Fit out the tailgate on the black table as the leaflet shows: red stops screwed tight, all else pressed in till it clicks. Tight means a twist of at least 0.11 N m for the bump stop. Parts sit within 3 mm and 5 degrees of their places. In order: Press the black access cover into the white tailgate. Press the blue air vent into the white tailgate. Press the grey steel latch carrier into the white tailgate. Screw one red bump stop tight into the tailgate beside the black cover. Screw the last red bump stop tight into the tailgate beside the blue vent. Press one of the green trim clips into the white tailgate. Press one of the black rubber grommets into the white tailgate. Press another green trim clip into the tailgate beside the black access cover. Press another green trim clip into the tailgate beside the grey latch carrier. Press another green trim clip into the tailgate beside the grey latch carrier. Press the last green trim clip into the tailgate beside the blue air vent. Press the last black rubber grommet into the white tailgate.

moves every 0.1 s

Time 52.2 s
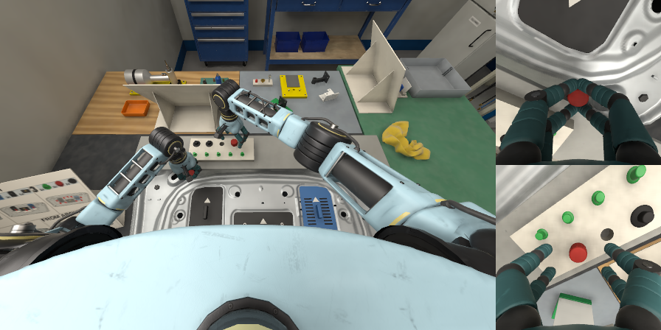C565 R485644347501600500413501549067t519458631i519542631m481542631r481459631e541578295 L443653312500600500414500449000t519505630i519493630m481494630r481506630e403604247 E500564

hold
L502499499
R503499498 L502499499
L503499499
hold
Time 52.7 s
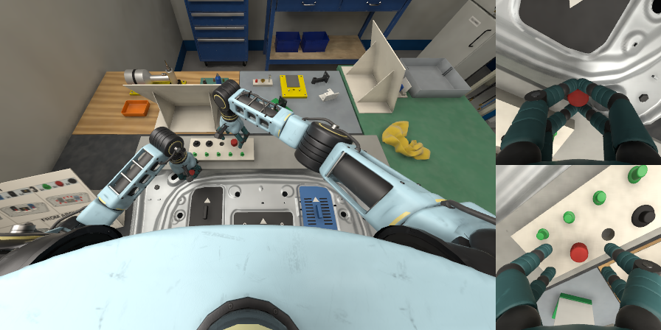C565 R485643347501600500413501549067t519458631i519542631m481542631r481459631e541578295 L444653312500600500414500450000t519505630i519493630m481494630r481506630e403604247 E500564

hold
R502499499
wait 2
R500502499500499501500t500511500i500490500m500489500r500511500
R499505499t500512500i500489500m500488500r500512500
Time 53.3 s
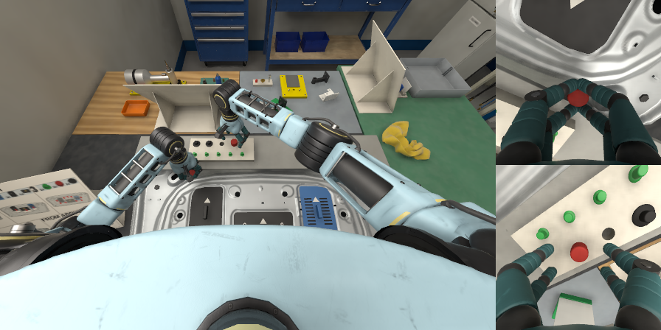C565 R485644347500600500413500549058t519464631i519538631m481537631r481463631e541578295 L444653312500600500414500450000t519505630i519493630m481494630r481506630e403604247 E500564

R499509499t500512500i500489500m500488500r500512500
R500512499t500512500i500488500m500488500r500512500
R501513498t500512500i500488500m500488500r500512500
R501512498t500501500i500497500m500497500r500503500
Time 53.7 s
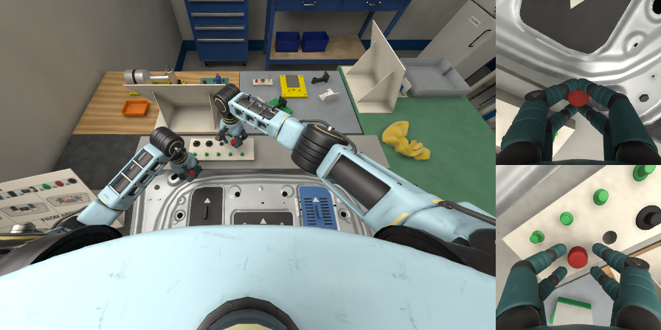C565 R485648347500600500413500549029t519479631i519524632m481523631r481477631e539579294 L444653312500600500414500450000t519505630i519493630m481494630r481506630e403604247 E500564

Rt500505499i500490498m500490498r500509498
R502504499t500502500i500497499m500497499r500502499
Rt500508498i500489497m500490497r500510497
Rt500501501i500498501m500499501r500501501
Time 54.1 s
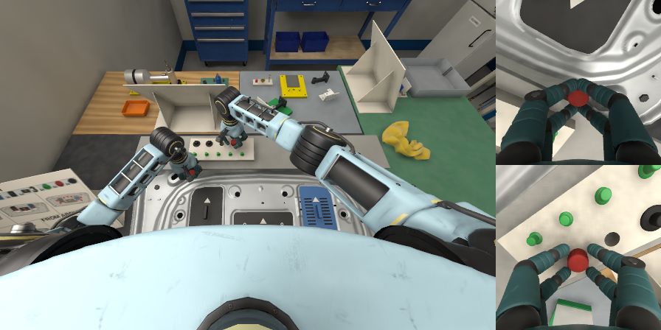C565 R485650347500600500413500549021t519481630i519519630m481518630r481481630e538579294 L444653312500600500414500450000t519505630i519493630m481494630r481506630e403604247 E500564

R501499498t500503499i500494499m500494499r500505499
Rt500498501i500502501m500503501r500497501
Rt500504501i500497501m500497501r500503501
R501499498t500503501i500497501
R501498498t500505500
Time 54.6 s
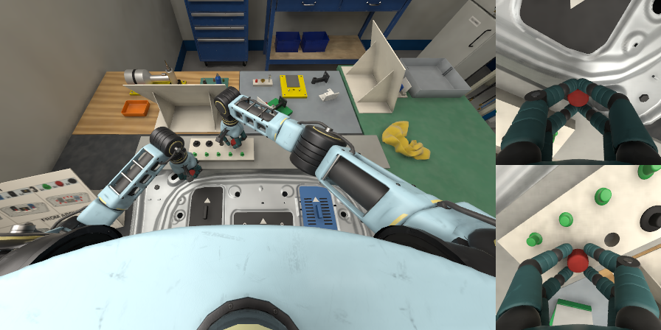C565 R485650347500600500413500549013t519485631i519514631m481514631r481485631e538579294 L444653312500600500414500450000t519505630i519493630m481494630r481506630e403604247 E500564

Rt500506500i500495500m500495500r500504500
Ri500495500m500495500r500505500
Rt500505500i500495500m500495500r500505500
Rt500506500i500495500m500495500r500505500
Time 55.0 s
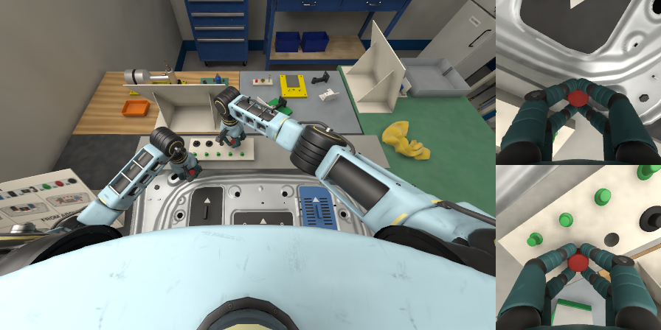C565 R485649347500600500413500549002t519491631i519510631m481510631r481489631e538579294 L444653312500600500414500450000t519505630i519493630m481494630r481506630e403604247 E500564

Ri500495500m500500499r500499500
Rt500504498i500493497m500493497r500507497
Rt500507495i500487493m500486493r500514493
Rt500507495m500485493
